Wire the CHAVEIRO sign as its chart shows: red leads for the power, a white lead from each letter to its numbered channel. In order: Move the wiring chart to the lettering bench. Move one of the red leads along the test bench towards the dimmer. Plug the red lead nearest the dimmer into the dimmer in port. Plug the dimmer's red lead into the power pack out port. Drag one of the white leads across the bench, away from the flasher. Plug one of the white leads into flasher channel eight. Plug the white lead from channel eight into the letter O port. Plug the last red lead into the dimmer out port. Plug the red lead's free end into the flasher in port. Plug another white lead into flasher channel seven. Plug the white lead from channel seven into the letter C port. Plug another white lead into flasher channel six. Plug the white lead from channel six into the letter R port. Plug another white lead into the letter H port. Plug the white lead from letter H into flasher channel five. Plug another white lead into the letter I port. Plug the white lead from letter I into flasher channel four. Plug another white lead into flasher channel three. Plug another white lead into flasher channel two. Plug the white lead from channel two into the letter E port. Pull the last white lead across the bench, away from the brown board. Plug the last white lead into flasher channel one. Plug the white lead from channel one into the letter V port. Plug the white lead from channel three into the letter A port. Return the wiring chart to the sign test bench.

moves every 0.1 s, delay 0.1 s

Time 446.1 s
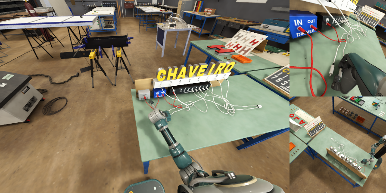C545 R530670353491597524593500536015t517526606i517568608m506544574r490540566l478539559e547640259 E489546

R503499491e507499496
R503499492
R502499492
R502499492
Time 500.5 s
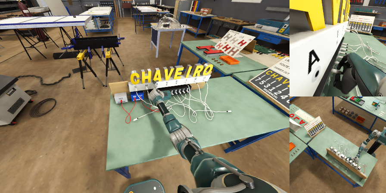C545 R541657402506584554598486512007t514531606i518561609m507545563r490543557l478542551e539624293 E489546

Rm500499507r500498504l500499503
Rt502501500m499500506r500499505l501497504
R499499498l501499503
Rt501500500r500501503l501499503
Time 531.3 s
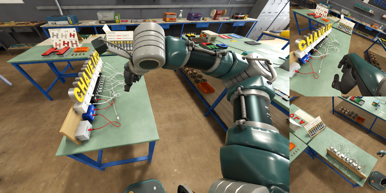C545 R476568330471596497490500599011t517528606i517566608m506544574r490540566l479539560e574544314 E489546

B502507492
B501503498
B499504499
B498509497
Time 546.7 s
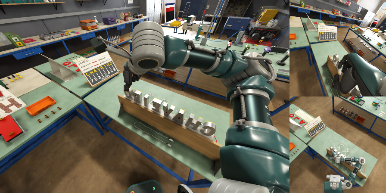C545 R475567330470595497491500600011t517528606i517566608m506544574r490540566l479539560e573544314 E489546

R490524480500511498500
R495540489500511498500
R500549496500511498500
R503551499500510498500e493523506
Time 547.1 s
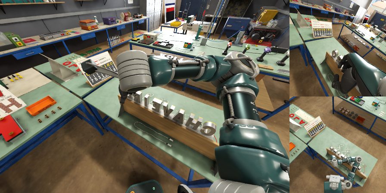C545 R473580324472596502506500600011t517528606i517566608m506544574r490540566l479539560e565545318 E489546

R503551500500510498500e493523505
R503550501500509498500e495526504
R503550502500508498500e495527503
R504551503500508499500
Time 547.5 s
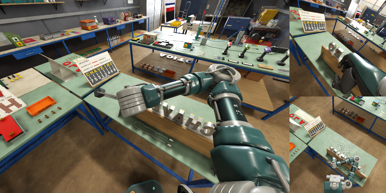C545 R474603325475597505520500598011t517528606i517566608m506544574r490540566l479539560e561556320 E489546

R505551504500508499500
R505549505500508499500e497526498
R505550505500508498500e497524498
R504550506500508499500e498525497
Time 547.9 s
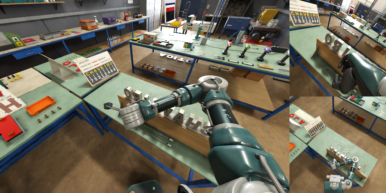C545 R477624327477597508532500595011t517528606i517566608m506544574r490540566l479539560e560568320 E489546

R505550507499507499500
R506549508500507499500
R506549508500507499500e498525494
R506549508500507499500e496523494
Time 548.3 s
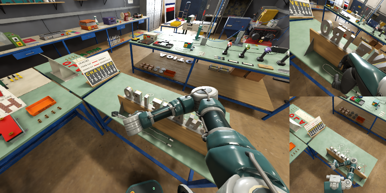C545 R480646331480598509542500591011t517528606i517566608m506544574r490540566l479539560e558579318 E489546

R506549510500506499500e496521494
R506549510500506499500e495522493
R506548511500506499500e495523492
R507547512500505499500e494521492
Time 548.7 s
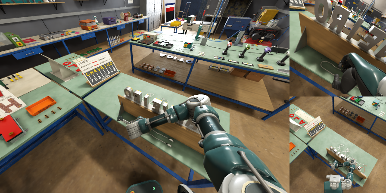C545 R482668336482598510550500587011t517528606i517566608m506544574r490540566l479539560e556589316 E489546

R507544513500504500500e493519493
R506541513500504500500e493517493
R506536512e493515494
R504528510
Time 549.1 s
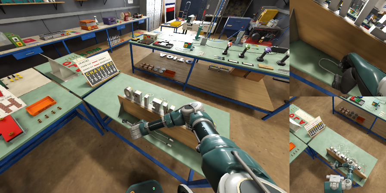C545 R486687342483598511555500583011t517528606i517566608m506544574r490540566l479539560e553598313 E489546

R502516506
hold
hold
hold
R494501505
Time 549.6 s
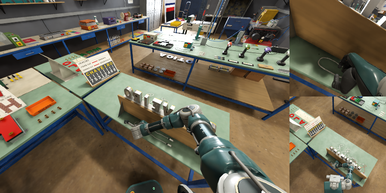C545 R487692344483598511555500584011t517528606i517566608m506544574r490540566l479539560e551601311 E489546

R488503511
R485508511
R487512510
R491516507
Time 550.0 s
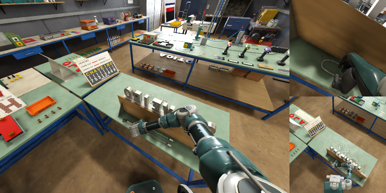C545 R483694348483598511555500583011t517528606i517566608m506544574r490540566l479539560e547603311 E489546

R494517504e486508496
R497515501e488506497
R498512500
R499507499
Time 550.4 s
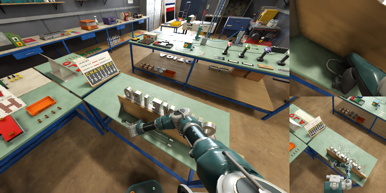C545 R480701350483598511555500584011t517528606i517566608m506544574r490540566l479539560e541606310 E489546

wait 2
Rt500500501
R499501499t500502501i500498501
Rt500505501i500496501
hold
